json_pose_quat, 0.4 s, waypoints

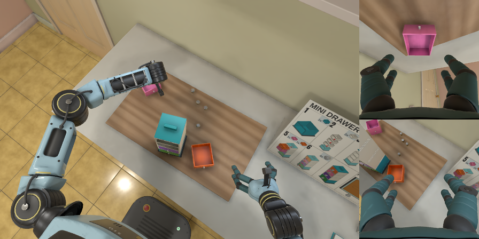R 471 -219 1075, 55 41 -73, 60 -80 1, 97, tips 18 -57 131, 19 56 131, -19 56 131, -19 -57 131. L 654 327 974, 27 45 -85, -85 52 0, 97, tips 19 57 131, 19 -57 131, -19 -57 131, -19 57 131. Base. Camera 250 -73 1855, 31 19 -93, 51 -86 0
{"right": {"position": [0.471, -0.219, 1.075], "rotation": [0.113, -0.882, -0.293, -0.351], "gripper": 0.097, "thumb": [0.018, -0.057, 0.131], "index": [0.019, 0.056, 0.131], "middle": [-0.019, 0.056, 0.131], "ring": [-0.019, -0.057, 0.131]}, "left": {"position": [0.654, 0.327, 0.974], "rotation": [0.239, -0.471, 0.838, 0.135], "gripper": 0.097, "thumb": [0.019, 0.057, 0.131], "index": [0.019, -0.057, 0.131], "middle": [-0.019, -0.057, 0.131], "ring": [-0.019, 0.057, 0.131]}, "base": [0.000, 0.000, 0.000]}

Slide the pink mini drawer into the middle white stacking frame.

{"right": {"position": [0.472, -0.219, 1.037]}, "left": {"position": [0.654, 0.327, 0.931], "gripper": 0.098, "thumb": [0.019, 0.057, 0.130]}}
